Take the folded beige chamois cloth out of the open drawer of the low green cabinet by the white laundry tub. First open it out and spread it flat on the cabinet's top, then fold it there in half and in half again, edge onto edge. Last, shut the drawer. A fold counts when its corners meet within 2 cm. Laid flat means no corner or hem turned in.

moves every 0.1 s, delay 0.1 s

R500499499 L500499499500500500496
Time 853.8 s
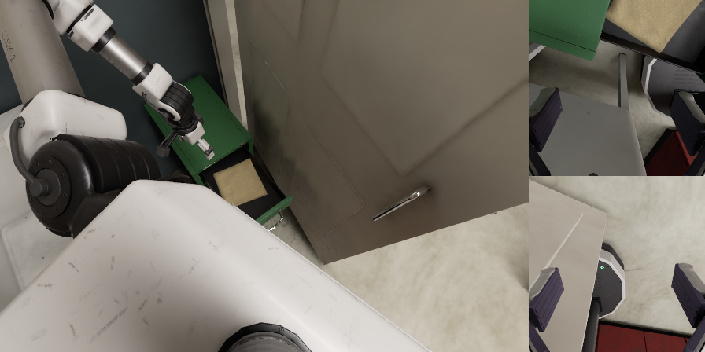C568 R624665301500600500580500441096e604539273 L446677346500600500580500441096e403557355

L502500498500497500500
L505503496499492500487
L511507493497484500500
L517512490495476500476
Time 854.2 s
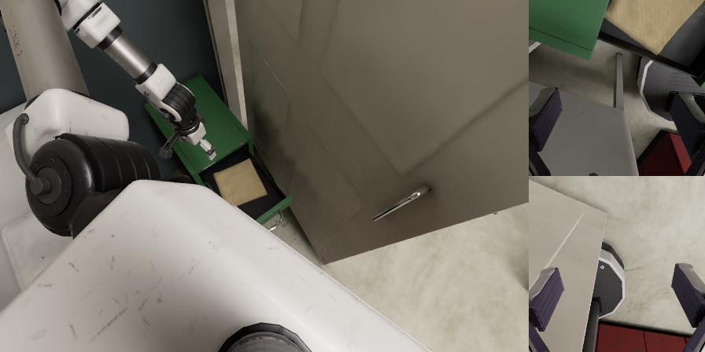C568 R624665301500600500580500441096e604539273 L448678345500600499585499447094e407557357

L523516488494469499500
L525518486493466499489
L524518485493465499500
L523517486493467499500
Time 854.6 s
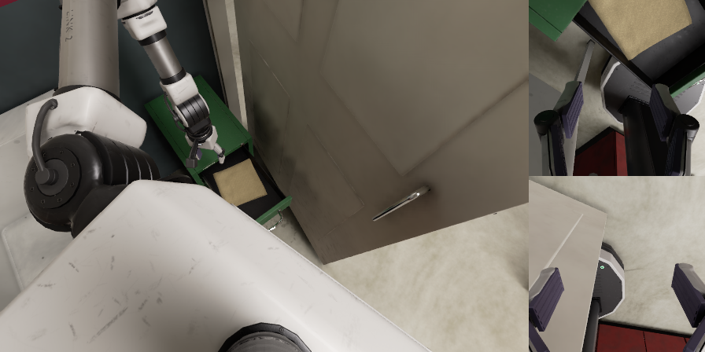C568 R623665301500600500580500441096e603539273 L456685341502600491599496486061e433557366

L522516487494467499491
L522515488494468499500
L520514489494471498495
L515511492496478498500
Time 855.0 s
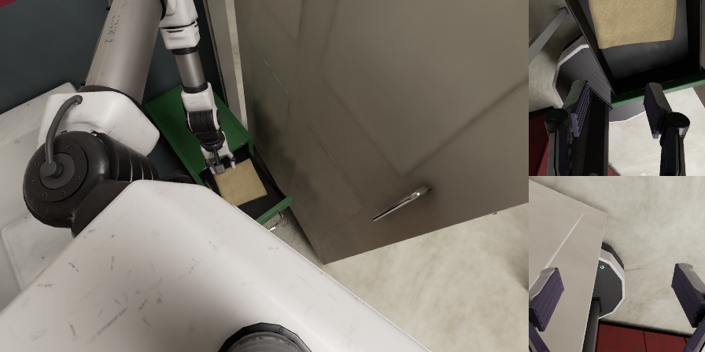C568 R623665301500600500580500441096e603539273 L465692336508598485595497531049e453563369

L509506495498486499500
L505502498499493499500
hold
hold
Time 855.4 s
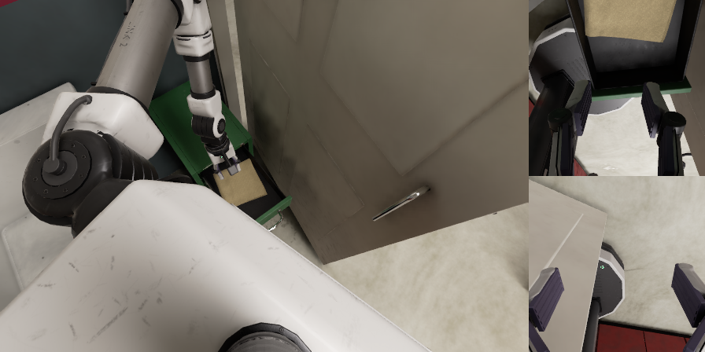C568 R623665301500600500580500441096e603539273 L469694334512598483588497547047e460567369

hold
hold
hold
L499497498
hold
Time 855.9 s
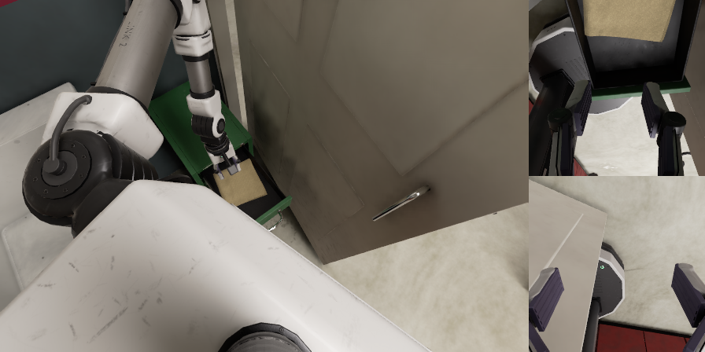C568 R623665301500600500580500441096e603539273 L469694334512598483588497547047e459567369

hold
hold
R500501499 L500500500
R500506499e501509501 L500505499e502506500
R500513498e501516500 L500513499e502514500
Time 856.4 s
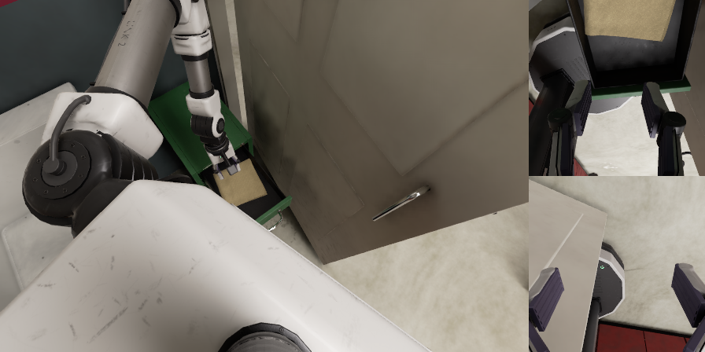C568 R623665301500600500580500441096e603539273 L469694334513598483588497547047e459567369

R500521498e501524500 L500521499e503522500
R500526499e501529501 L500526499e505527500
R500528499e501530502 L500527499e505528500
R500525499e501527501 L500524499e503525500
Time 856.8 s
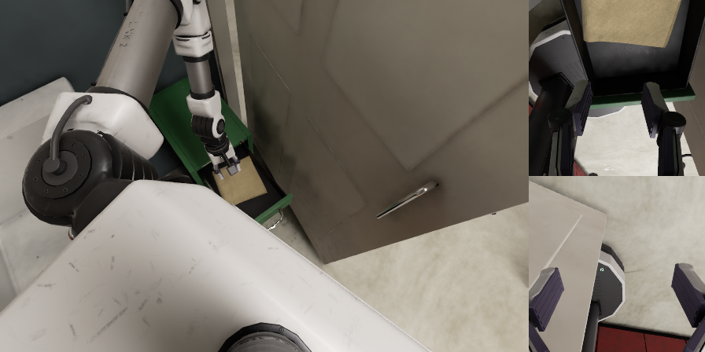C568 R623666300500600500580500441096e604540273 L469695334512598483588497546047e460568369

R500522499e501525500 L500521499e502522500
R500520499e501524500 L500520499e502521500
R500520499e500524500 L500520499e501521500
R500521499e500524500 L500521499e500522500
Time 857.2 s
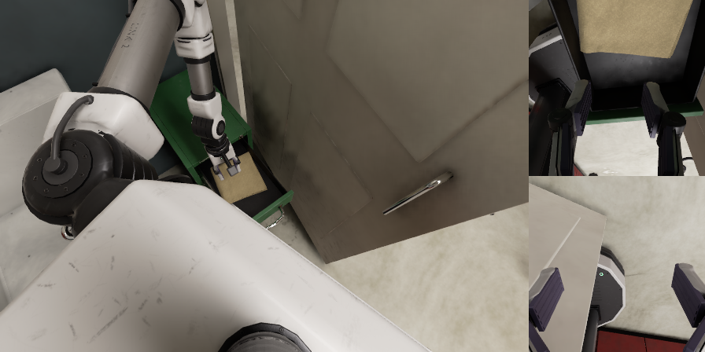C568 R623667300500600500580500441096e604541274 L469696334512598483588497547047e460568369

R500518499e500522499 L499518499e498519500
R500512499e500516499 L499512499e497513500
R500504499
hold
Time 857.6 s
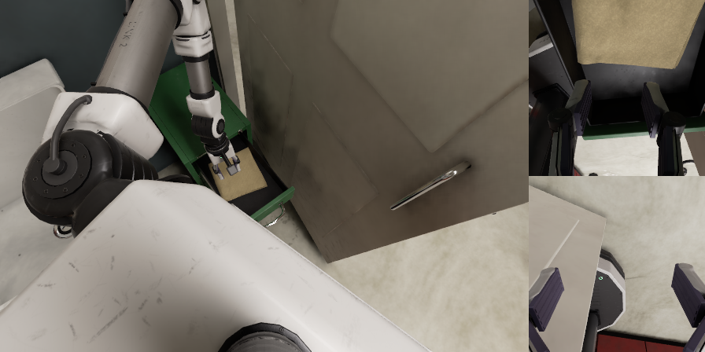C568 R623665301500600500580500441096e603539273 L469694334512598483588497547047e459567369

hold
hold
hold
L497505501502500501500
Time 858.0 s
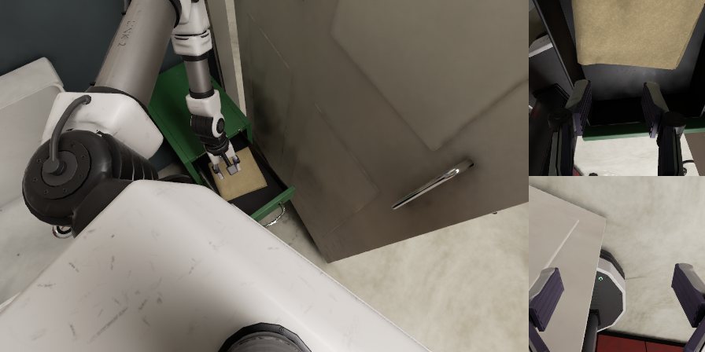C568 R623665301500600500580500441096e603539273 L469694334512598483588497547047e459567369

L494512503504501503497
L489523507507502505500
L486531510509503506500
L484537511510502506500
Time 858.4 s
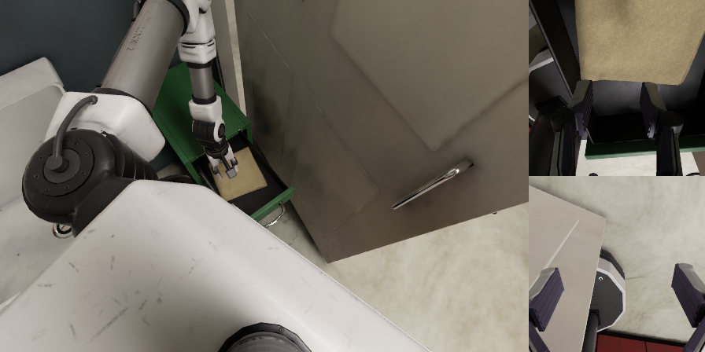C568 R623665301500600500580500441096e603539273 L466701337508599489589498545044e462571369

L485536510509502506500
L489532506507502505500
L494527503
L497522501
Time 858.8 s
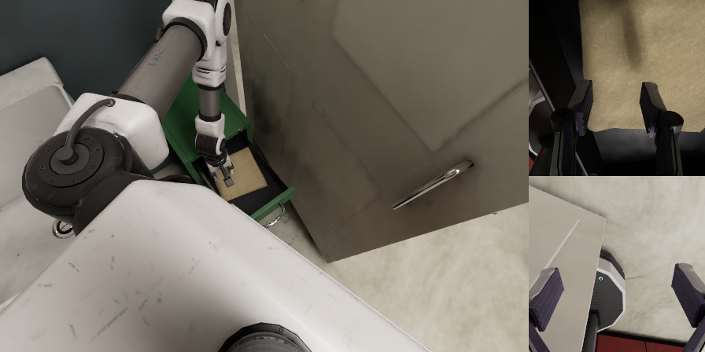C568 R623665301500600500580500441096e603539273 L461715340500600499591500542044e468585366

L499518500
L500513499501500500500
L500508499
hold
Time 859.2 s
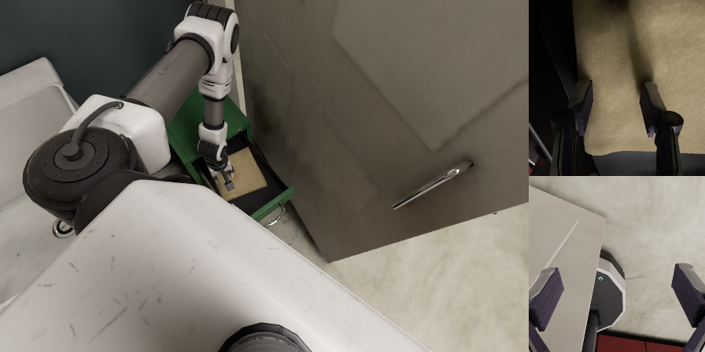C568 R623665301500600500580500441096e603539273 L460722340500600500591500542044e471593364

hold
hold
L500500500
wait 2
L500500499
L500501499
hold
L499501499500500500490
L499501499500500500490
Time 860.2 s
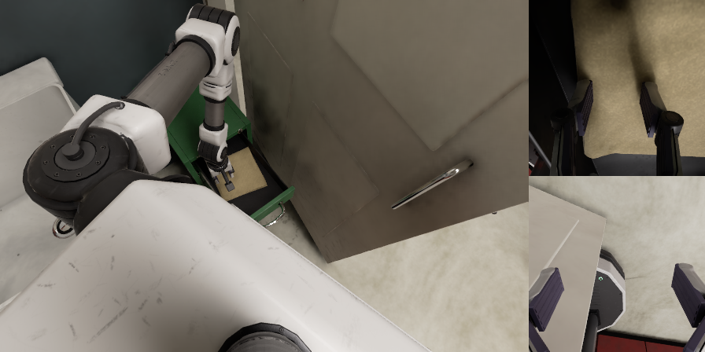C568 R623665301500600500580500441096e603539273 L460722340500600500591500542044e472594364

L498501499500500500490
L498501499500500500492
L498501499500500499490
L498501499501500499490
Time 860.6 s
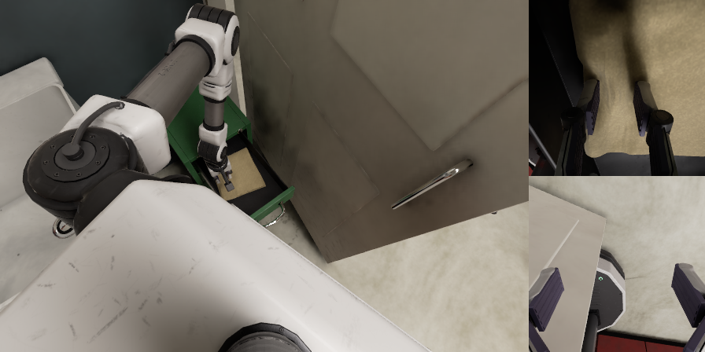C568 R623665301500600500580500441096e603539273 L460722340499600500591501542028e471594364

L498501499501500499490
L498502499500500500493
L498501499500500500492
hold
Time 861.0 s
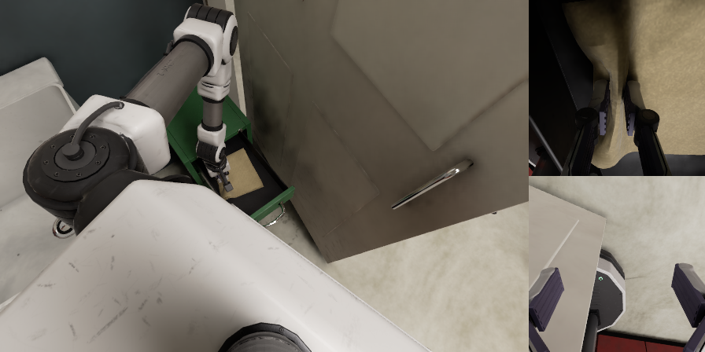C568 R623665301500600500580500441096e603539273 L459722340500600500591500542013e470594364

L498501499500500500496
L498501499
L498501499
hold
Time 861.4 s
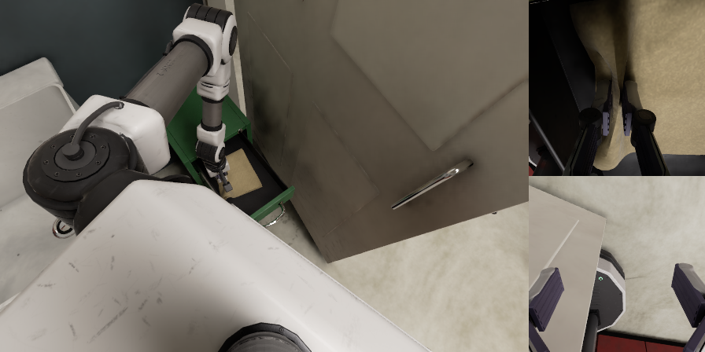C568 R623665301500600500580500441096e603539273 L458722340499600500591500542009e470594364

hold
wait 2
L499493499
L500483499500501499500
L501467500500503499500
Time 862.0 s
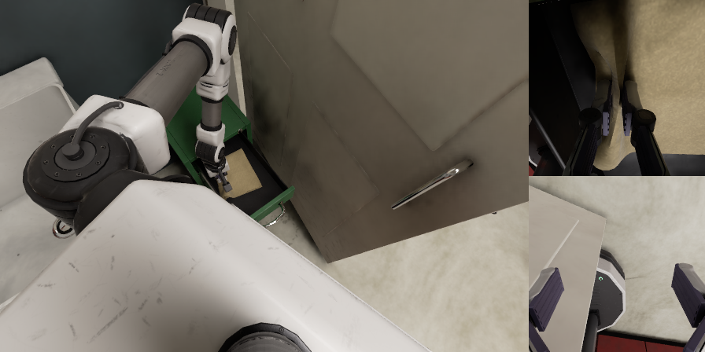C568 R623665301500600500580500441096e603539273 L458721340499600500591501542009e469594364

L503454501500507499500
L506447504500516500500
L509448506500525500500
L510456509501532499500
